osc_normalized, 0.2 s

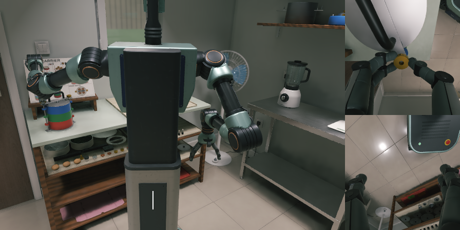R 162 -267 794, 0 0 -100, 0 100 0, 126, tips 0 -75 146, 12 74 147, -12 74 147. L 466 652 994, 0 0 -100, -90 -44 0, 18, tips 0 18 145, 12 -17 146, -12 -17 146. Base. Camera -888 -12 1465, 92 -7 -38, -6 -100 3

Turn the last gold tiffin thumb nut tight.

[0.000, 0.000, 0.000, 0.000, 0.000, 0.000, -1.00, 0.000, 0.000, 0.000, 0.000, 0.000, 0.000, 0.000, 0.000, 0.000, -0.003, 0.003, -0.003, -0.001, 0.000, -0.208, 0.95, 0.000, 0.007, 0.003, 0.000, -0.007, 0.001, 0.000, -0.006, 0.003, 0.000, 0.000, 0.000]
